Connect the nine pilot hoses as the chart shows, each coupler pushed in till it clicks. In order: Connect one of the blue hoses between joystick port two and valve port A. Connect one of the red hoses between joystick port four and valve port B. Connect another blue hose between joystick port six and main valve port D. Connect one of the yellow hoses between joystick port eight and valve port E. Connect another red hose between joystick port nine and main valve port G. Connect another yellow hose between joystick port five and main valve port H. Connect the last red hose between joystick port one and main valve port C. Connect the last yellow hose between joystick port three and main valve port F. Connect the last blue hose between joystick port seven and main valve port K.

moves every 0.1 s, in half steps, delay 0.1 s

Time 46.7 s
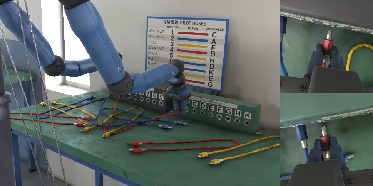C514 R552606604521594527579500439017e483556533 L480607658519595524579500439017e405553597

R507498510 L508500511
R507500510 L507500510
R507498510 L507498510
R507498510502500499500 L507498510
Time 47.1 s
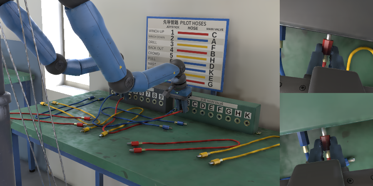C514 R554606606521594527579500439017e484554535 L482607660519595524579500439017e407551599

R507498510 L507498510
R506498508 L507500510
R506498508 L507500510
hold
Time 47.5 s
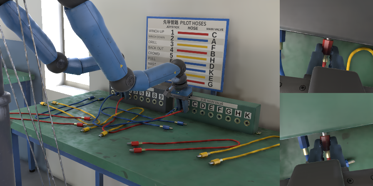C514 R554606606521594527579500438017e485554535 L482607660518595524579500439017e408550599

hold
L505500506
hold
hold
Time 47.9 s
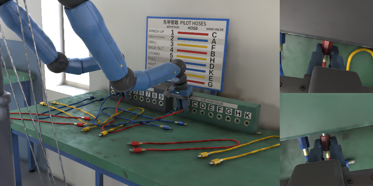C514 R554606606521594527579500438017e485554536 L483607661519595524579500439017e408550599

R507498510 L505500506
R508498511 L507500510
R513500518 L512500516502500499500
R519500526505498496500 L517502523503500498500
R521500529 L522502531
